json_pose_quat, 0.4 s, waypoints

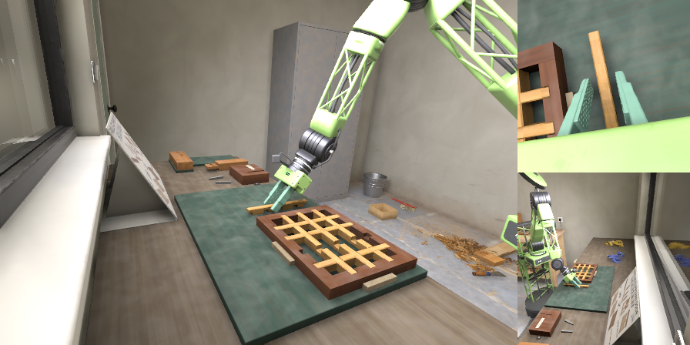R 858 -128 29, 55 32 -77, 50 -87 0, 35. Base. Camera 859 613 365, 5 -96 -29, -100 -6 5
{"arm": {"position": [0.858, -0.128, 0.029], "rotation": [0.087, -0.909, -0.241, -0.328], "gripper": 0.035}, "base": [0.000, 0.000, 0.000]}

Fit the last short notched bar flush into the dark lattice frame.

{"arm": {"position": [0.858, -0.128, 0.030], "gripper": 0.000}}
